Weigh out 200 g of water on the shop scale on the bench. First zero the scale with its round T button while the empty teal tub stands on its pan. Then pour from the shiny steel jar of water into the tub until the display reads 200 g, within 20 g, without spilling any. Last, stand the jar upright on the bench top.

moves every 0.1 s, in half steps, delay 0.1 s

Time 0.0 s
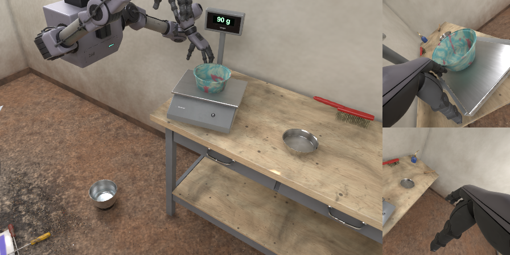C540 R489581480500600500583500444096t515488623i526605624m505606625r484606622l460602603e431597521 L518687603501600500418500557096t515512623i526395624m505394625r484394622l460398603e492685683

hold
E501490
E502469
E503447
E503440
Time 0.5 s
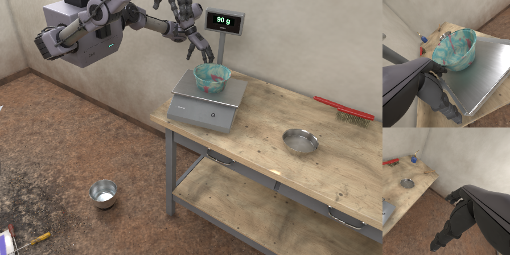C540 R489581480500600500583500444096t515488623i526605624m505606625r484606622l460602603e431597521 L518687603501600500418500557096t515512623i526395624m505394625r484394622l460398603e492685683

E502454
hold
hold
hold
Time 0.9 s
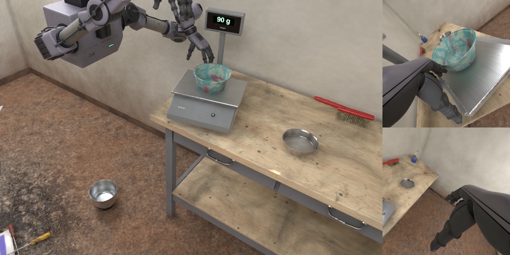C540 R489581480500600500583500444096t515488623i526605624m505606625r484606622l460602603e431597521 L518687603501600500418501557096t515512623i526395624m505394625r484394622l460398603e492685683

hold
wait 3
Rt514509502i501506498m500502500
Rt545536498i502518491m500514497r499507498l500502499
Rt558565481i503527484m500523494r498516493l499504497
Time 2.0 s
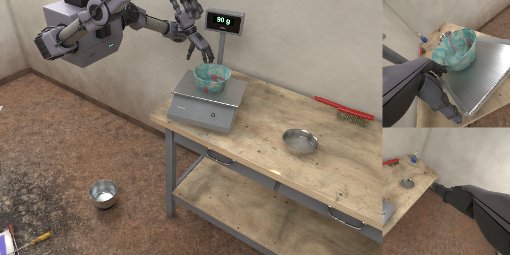C540 R489581480500600500583500443037t573590580i530637604m505646609r481637605l457616592e431597521 L518687603501600500418501557096t515512623i526395624m505394625r484394622l460398603e492685683

Rt491504501i499494505m500499502
Rt496488509i496466522m500462521r502483512l501496503
Rt490473513i493434525m500413511r507431519l508465514
Rt479461509i493427512m500406472r508403486l515430498
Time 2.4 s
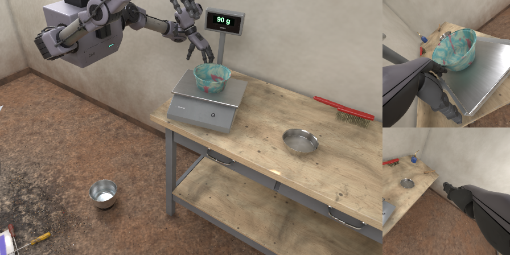C540 R489581480500600500583500444009t557595582i527614621m505625621r481631609l458613595e431597521 L518687603501600500418501557096t515512623i526395624m505394625r484394622l460398603e492685683

Rt467455497m500439453r506425451l514430465
Rt475469495r502468456l507461458
Rt486483494r500495481
Rt493496495i500501500m500499494r500499494l500499493
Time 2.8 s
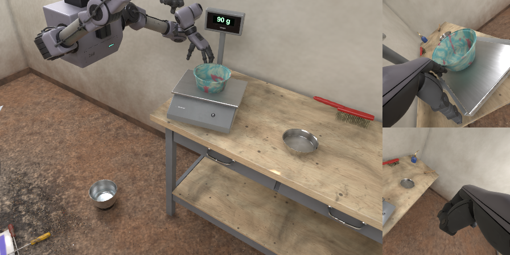C540 R489581480500600500583500444000t531549586i520545624m505544580r489540572l473537566e431597521 L518687603501600500418500557096t515512623i526395624m505394625r484394622l460398603e492685683

R502502500t493499496m500500495r500501495l500500495 Lt500499500i500501500m500501500r500501500l500501501
R516518501502494500500t498499498l500501496 L496498500500500502500t500496501i500504501m500505500r500505500l501503502
R532538502504486500500i500501500 L490494502500500506500t500492501i499507501m500508500r501508500l501506503
R548560502508480500500t499500498 L484490501498502508500t500490501i499509501m500510500r501510500l502507503
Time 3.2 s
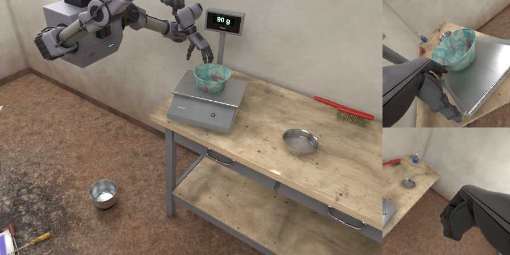C540 R491584480500600501584501446000t523543583i520546624m505544574r489540566l473537560e431598521 L517687603500600500418500557096t515509624i526398625m505397625r484397622l461400604e493685683

R558572505510476498500t499501498i500502501 L482490501498502510500t500490500i499510500m500510500r501510500l502508503
R562584509510472498500 L480490501498502510500t500490500i499510500m500511500r501510500l501505502
R558582511510474496500t499501499 L480490501498500510500t500494500i499510500m500510500r500505500l501504501
R555586513512474497500t499501499 L480488501498500510500t500489500i500504500m500503500r500505500l501502500
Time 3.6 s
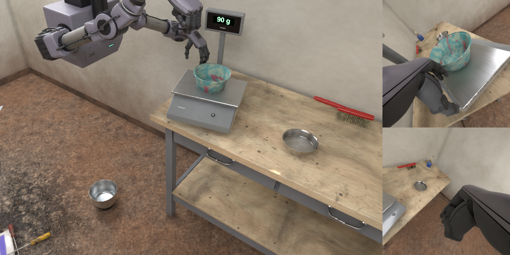C540 R503600482500600508593503463000t522544581i520547625m505544574r489540566l473538560e436608518 L513684604493600498418495558070t515496624i524411626m505411625r485410622l463412609e493684683

R551586516512474495500 L480488501497502512500t500499500i500499500m500501500r500501500l500501500
R549588518514472493500 L480490501497502512500t500498500i500501500m500502500r500504500l500502500
R547590522514472493500 L480490503498502510500t500490500i500506500m500504500
R541588524514474493500 L480490501498500510500t501474497i499514499m500507499
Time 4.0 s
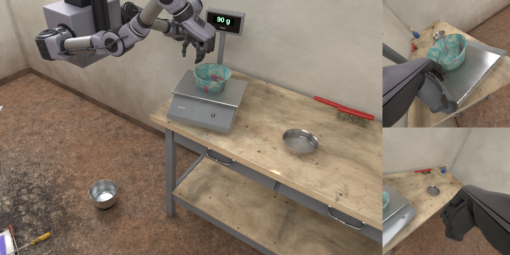C540 R514618486501598517598502482000t521544580i520547625m505544574r489540566l473538560e441623515 L508682604485599496420490559062t515491624i524414626m505414625r486414622l464415610e494682683

R539592526516474493500 L480490501497500512500t500502500i500499500m500501500
R535592528516474491500 L480490501497502512500t500508500i500498500m500501500r500503500l501503500
R531592529517476489500 L480490501498502510500t499514501i501494500m500497501r500501500l500499500
R526596533517476487500 L480490501498502510500m500498500l500499500
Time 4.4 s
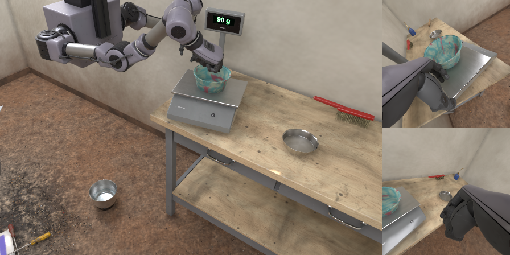C540 R523638493502596528600497502000t521544580i520547625m505544574r489540566l473538560e443637514 L504680604477597495421485559053t515486624i524418626m505418625r486417622l464417610e495681683

R520592535517476485500 L480488501498502510500t500503500r500499500
R516594535517476485500 L480488501498500510500r500499500
R512596535517476483500 L480490501497500512500
R508594534517478479500 L480490503497502512500
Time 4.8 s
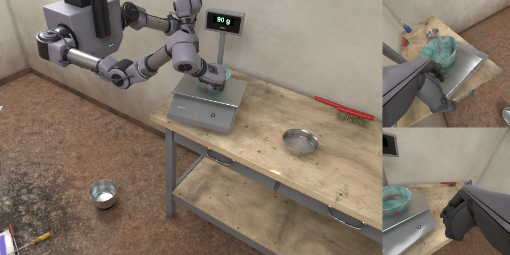C540 R527658501506591541597485519000t521544580i520547625m505544574r489540566l473538560e443656514 L499677604470595493423480560059t515490624i524416625m505416625r486416622l464415610e496681682

R508598534517480475500 L480490501498502510500
R508596534515484473500 L480490501498502510500
R508598532515488473500 L480490501497502512500
R510598535515494473500 L480490501499500512500
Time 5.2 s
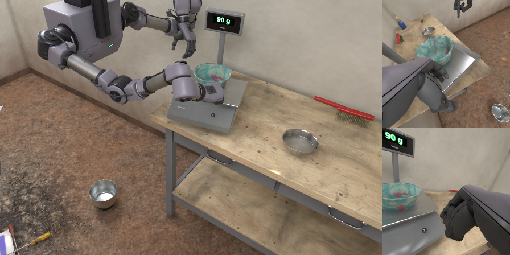C540 R529679509516584552589465529000t521544580i520547625m505544574r489540566l473538560e439675515 L494675604462592492425475562060t515490624i524416625m505416625r486416622l464415610e496680682

R512596537515498473500 L480490501500500510500
R510582535515500477500 L482492501498502508500
R507560526513502483500 L486494501498502508500
R503538516508502490500
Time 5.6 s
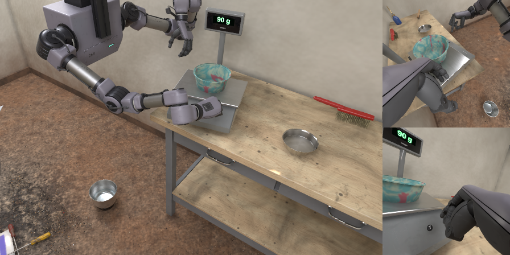C540 R532697516530573561580446526000t521544580i520547625m505544574r489540566l473538560e433690520 L490673605456589491428471563060t515490624i524416625m505416625r486416622l464415610e497680681

hold
hold
hold
R505516514
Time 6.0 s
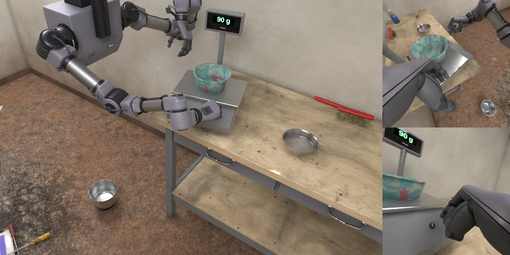C540 R532700518532571563579443524000t521544580i520547625m505544574r489540566l473538560e431694521 L489673604455589491428470563060t515490624i524416625m505416625r486416622l464415610e497680681

R509532526
R509538528
R507532520
R505524512
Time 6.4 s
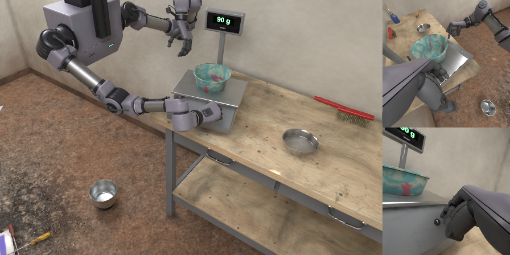C540 R534706522532571563579443524000t521544580i520547625m505544574r489540566l473538560e431695524 L489673605455589491428470563060t515490624i524416625m505416625r486416622l464415610e497680681

R504516508
R504514506
R502512506
hold
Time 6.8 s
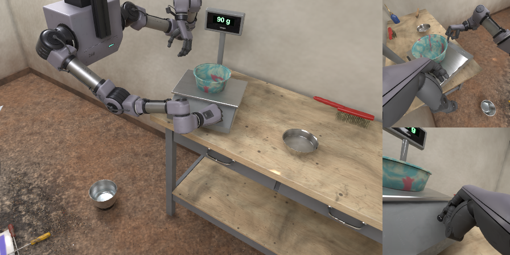C540 R535710524532571563579443524000t521544580i520547625m505544574r489540566l473538560e432696526 L489673604455589491428470563060t515490624i524416625m505416625r486416622l464415610e497680681

R500502502
R498490496
R495476486i500499500
R491458476
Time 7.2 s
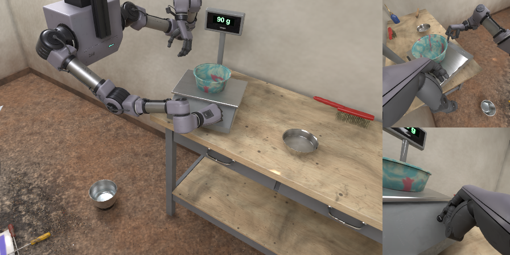C540 R534708524532571563579443524000t521544580i520547625m505544574r489540566l473538560e431696526 L489673605455589491428470563060t515490624i524416625m505416625r486416622l464415610e497680681

R486448465
R472460451
R459482440
R449494435
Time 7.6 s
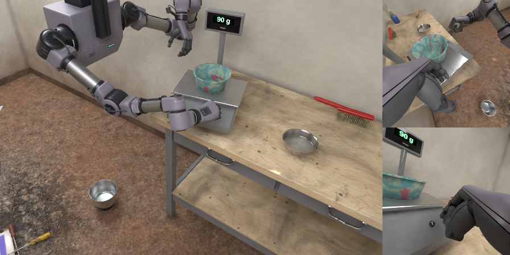C540 R530700515532571563579444524000t521544580i520547624m505544574r489540566l473538560e430694521 L490673604455589491428470563060t515490624i524416625m505416625r486416622l464415610e497680681

R449494435 L498500500
R451494432
R453494434
R459494442
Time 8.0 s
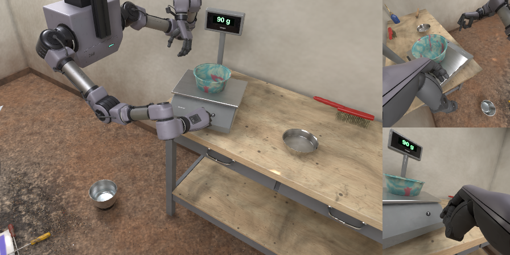C540 R519699500532571563579443524000t521544580i520547624m505544574r489540566l473538560e424696511 L489673605455589491428470563060t515490624i524416625m505416625r486416622l464415610e497680681

R468496458
R483498479
hold
R500500500
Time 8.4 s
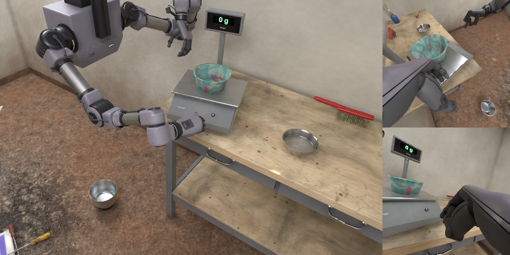C540 R513698493532571563579443524000t521544580i520547624m505544574r489540566l473538560e419696504 L489673604455589491428470563060t515490624i524416625m505416625r486416622l464415610e497680681

hold
L500500500
B498495500
B495487500
B491478500
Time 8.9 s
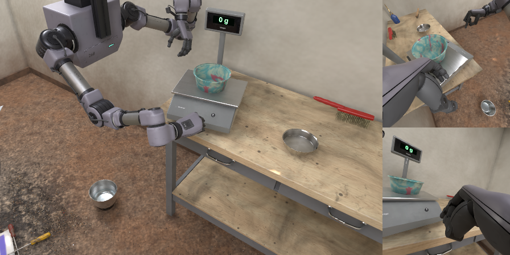C540 R513698493532571563579443524000t521544580i520547624m505544574r489540566l473538560e418696504 L489672604455589491428470563060t515490624i524416625m505416625r486416622l464415610e496680681

B488469500
B484460500
B482453500
B480448500
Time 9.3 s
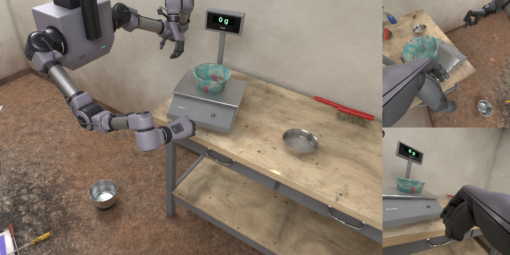C540 R502698485532571563579443524000t521544580i520547624m505544574r489540566l473538560e407696496 L478672597455589491428470563060t515490624i524416625m505416625r486416622l464415610e485680673

B477443500
B476440500
B475436500
B475436500
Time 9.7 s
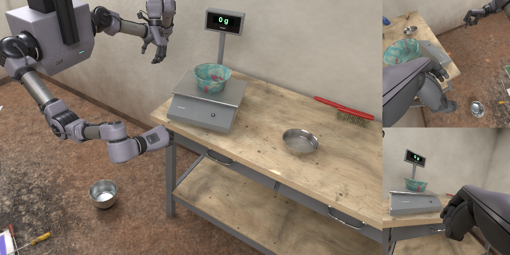C540 R481698471532571563579443524000t521544580i520547624m505544574r489540566l473538560e386696482 L456672582455589491428470563060t515490624i524416625m505416625r486416622l464415610e463680658

B474435500
B475437501
B477442501
B478446500
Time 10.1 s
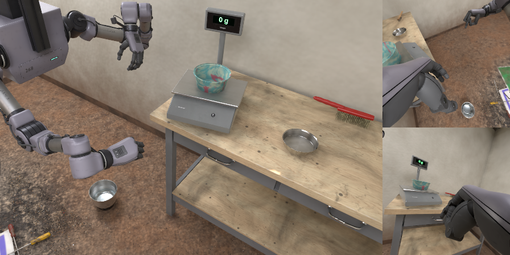C540 R455698454532571563579444524000t521544580i520547624m505544574r489540566l473538560e361696465 L431673565454589491428470563060t515490624i524416625m505416625r486416622l464415610e439680642

B480450500
B483457500
B486464500
B489473500
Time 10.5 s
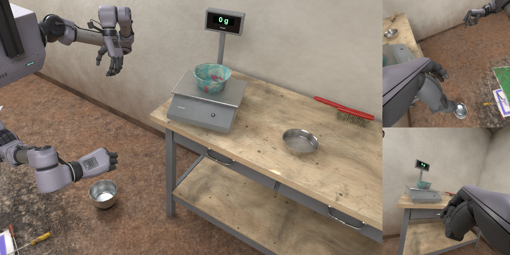C540 R436698441532571563579444524000t521544580i520547624m505544574r489540566l473538560e342696452 L412673552454589490428470563060t515490624i524416625m505416625r486416622l464415610e419680629

B493482500
B496491500
hold
hold
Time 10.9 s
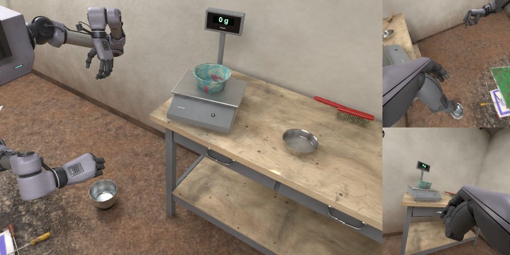C540 R428698435532571563579444524000t521544580i520547624m505544574r489540566l473538560e334696447 L404673547455589490428470563060t515490624i524416625m505416625r486416622l464415610e411680624

hold
hold
hold
hold
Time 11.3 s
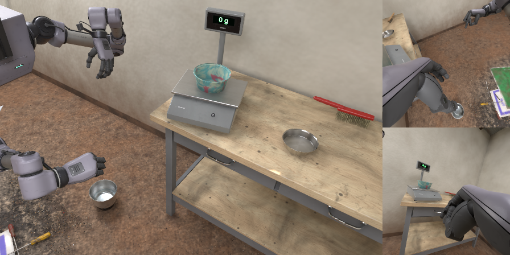C540 R429698436532571563579443524000t521544580i520547624m505544574r489540566l473538560e334696447 L405673548455589491428470563060t515490624i524416625m505416625r486416622l464415610e412680624

hold
hold
L496502496498500504500
L493504490495498514500
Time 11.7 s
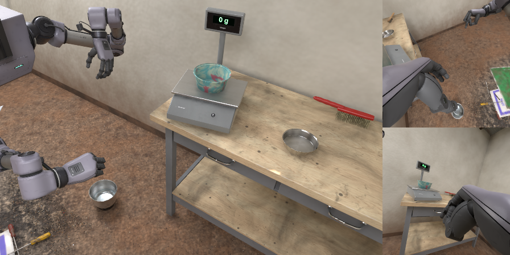C540 R429698436532571563579443524000t521544580i520547624m505544574r489540566l473538560e334696447 L404673547455589491428470563060t515490624i524416625m505416625r486416622l464415610e412680624

L485508483493494526500
L477512475490490538500
L472514467487486551500
L468512460485482565500
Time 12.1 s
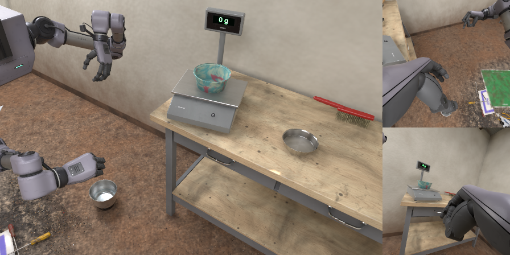C540 R429698436532571563579443524000t521544580i520547624m505544574r489540566l473538560e334696447 L401674544440578484432460562060t515490624i524416625m505416625r486416622l464415610e410685623

L468510456486476581500
L476506457489472592500
L486506455493466606500
L500510458496462622500
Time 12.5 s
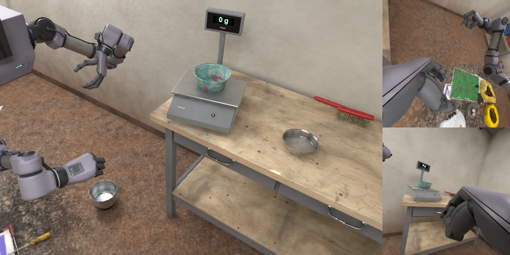C540 R429698436532571563579443524000t521544580i520547624m505544574r489540566l473538560e334696447 L393674534412532465453432557060t515490624i524416625m505416625r486416622l464415610e402698619

L520518465502462630500
L543536474507462641500
L561562485513464651500
L572594500514466659500
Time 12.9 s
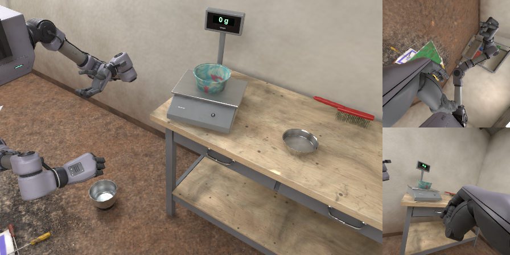C540 R429698436532571563579443524000t521544580i520547624m505544574r489540566l473538560e334696447 L398675525435451441516416551060t515490624i524416625m505416625r486416622l464416610e383715618

L573632518516466665500
L560668535514470661500
L541704556510470667500
L508724575502470662500
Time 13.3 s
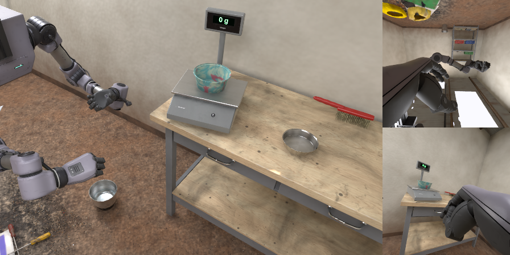C540 R429698436532571563579443524000t521544580i520547624m505544574r489540566l473538560e334696447 L417702528531437429578474558060t515491624i524416625m505416625r486416622l464416610e353724620

L468734589498468654500
L431730599495466644500
L399720609491462638500
L373694608490460624500
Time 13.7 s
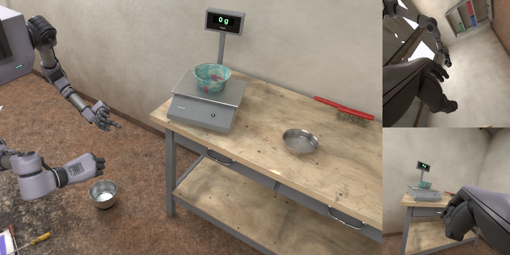C540 R429698436532571563579443524000t521544580i520547624m505544574r489540566l473538560e334696447 L414754547582511444542555573060t515491624i524416625m505416625r486416622l464416610e323722621

L359664603489458608500
L357630593489460592500
L362604581492462580500
L383574564493468562500
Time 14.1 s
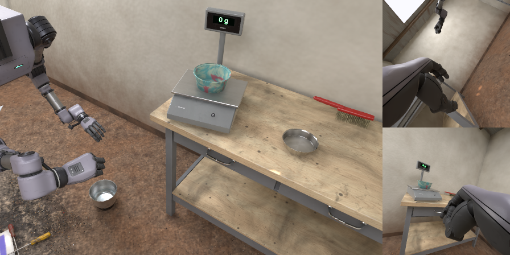C540 R429698436532571563579443524000t521544580i520547624m505544574r489540566l473538560e334696447 L384793570561570463466565568060t515491624i524416625m505416625r486416622l464416610e301712620

L408550548496476544500
L438530531499484528500
L471514517499492514500
L494504504500498504500
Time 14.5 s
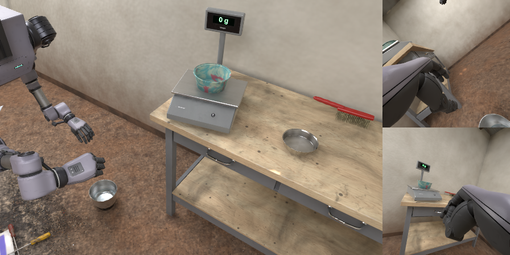C540 R429698436532571563579443524000t521544580i520547624m505544574r489540566l473538560e334696447 L362806582539587470433549555060t515491624i524416625m505416625r486416622l464416610e292706619

hold
hold
hold
hold
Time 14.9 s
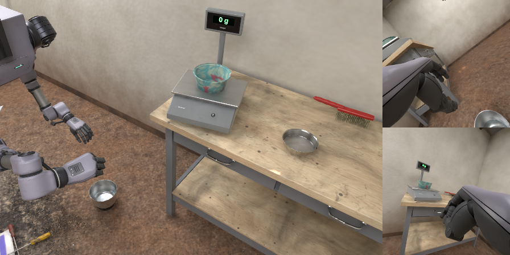C540 R429698436532571563579443524000t521544580i520547624m505544574r489540566l473538560e334696447 L361807583538588470431548555060t515491624i524416625m505416625r486416622l464416610e292706619

hold
hold
L502498500
hold
L500500500
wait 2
R500504500 L500504500
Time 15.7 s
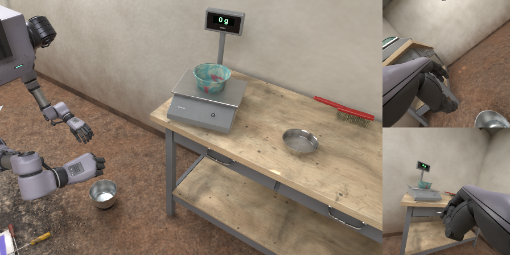C540 R429698436532571563579443524000t521544580i520547624m505544574r489540566l473538560e334696447 L361806582538588470431548555060t515491624i524416625m505416625r486416622l464416610e292706619

R500510500e500510500 L500510500e500510500
R500520500e500522500 L500518500e498520500
R500528500e500530500 L500526500e498528502
R500534500e500534500 L500534500e498534500
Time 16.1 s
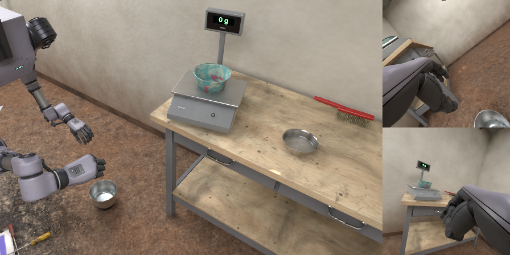C540 R429700436532571563579443524000t521544580i520547624m505544574r489540566l473538560e334698447 L361809582538588470431548555060t515491624i524416625m505416625r486416622l464416610e292708619

R500540500e500540500 L500542500e502542498
R500548500e500544500 L500550500e504546496
R500552500e498544502 L500552500e506548496
R500548500e500542500 L500546500e502544498
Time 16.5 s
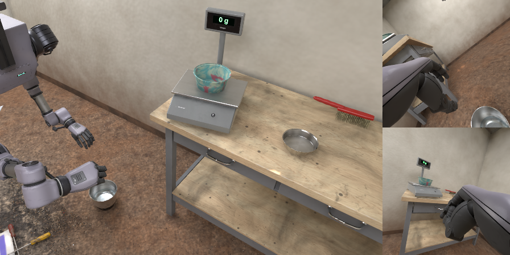C540 R429709436532571563579443524000t521544580i520547624m505544574r489540566l473538560e334707447 L361818582538588470431548555060t515491624i524416625m505416625r486416622l464416610e292717619

R500540500e500542500 L500540500e498540500
R500540500e500542500 L500542500e500540500
R500542500e500542500 L500540500e498540500
R500542500e500542500 L500540500e498540500
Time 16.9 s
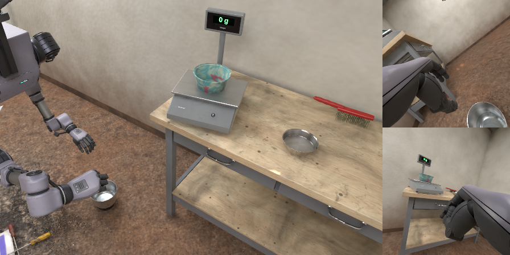C540 R429719436532571563579443524000t521544580i520547624m505544574r489540566l473538560e334716447 L361828582538588470431548555060t515491624i524416625m505416625r486416622l464416610e293727618

R500542500e500542500 L498542500e500542500
R500540500e500542500 L500540500e500540500
R500540500e500540500 L500542500e500540500
R500540500e500540500 L500540500e500540500
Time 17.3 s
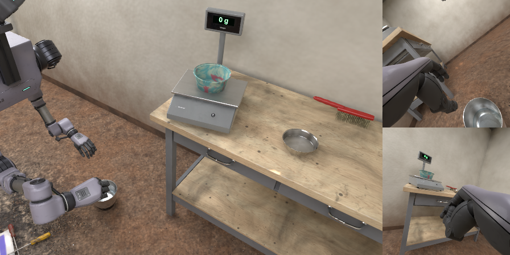C540 R429728436532571563579443524000t521544580i520547624m505544574r489540566l473538560e334725447 L361837582538588470431548555060t515491624i524416625m505416625r486416622l464416610e292736618

R500540500e500540500 L500538500e498540500
R500538500e500540500 L500538500e498538502
R500542500e500542500 L500542500e500542500
R500542500e500542500 L500542500e500542500
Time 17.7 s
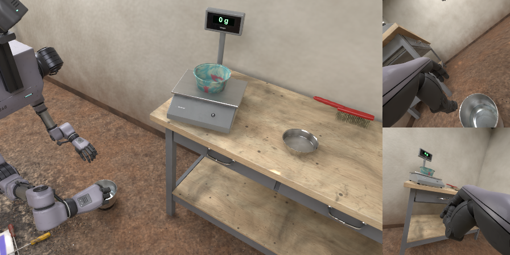C540 R429737436532571563579443524000t521544580i520547624m505544574r489540566l473538560e334734447 L361845582538588470431548555060t515491624i524416625m505416625r486416622l464416610e292744619

R500542500e500542500 L500542500e500542500
R500540500e500542500 L500540500e500540500
R500542500e500540500 L500542500e500540500
R500538500e500540500 L500540500e500540500
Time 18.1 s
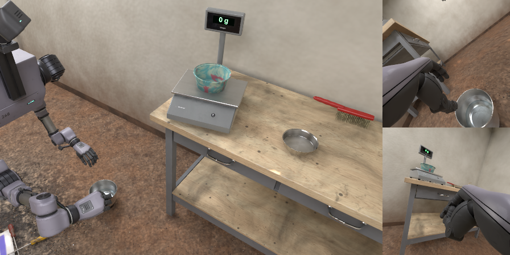C540 R429746436532571563579443524000t521544580i520547624m505544574r489540566l473538560e334743447 L361854582538588470431548555060t515491624i524416625m505416625r486416622l464416610e292753619

R500540500e500542500 L500540500e500540500
R500540500e500540500 L500540500e500540502
R500540500e500540500 L500540500e500540500
R500542500e500540500 L500542500e500540500
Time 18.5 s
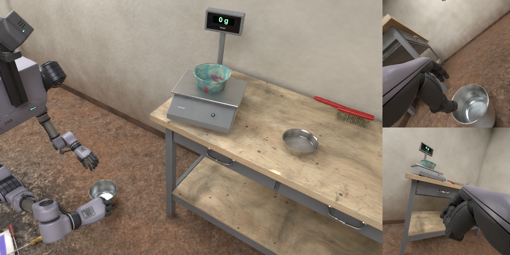C540 R429755436532571563579443524000t521544580i520547624m505544574r489540566l473538560e334752447 L361863582538588470431548555060t515491624i524416625m505416625r486416622l464416610e292762619

R500542500e500542500 L500542500e500540500
R500540500e500542500 L500540500e498540502
R500542500e500542500 L500540500e498542502
R500542500e500542500 L500542500e500542500
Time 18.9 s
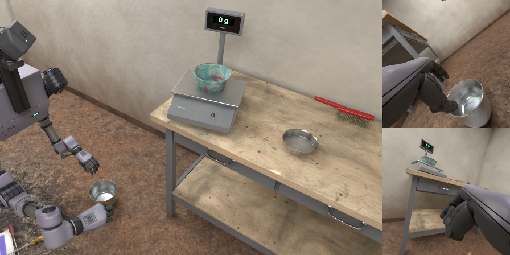C540 R429764436532571563579443524000t521544580i520547624m505544574r489540566l473538560e334761447 L361872582538588470431548555060t515491624i524416625m505416625r486416622l464416610e293771618

R500538500e500540500 L500540500e498540502
R500532500e502540498 L500532500e494534504
R500524500e502532498 L500524500e494526506
R500516500e500520500 L500516500e496518502
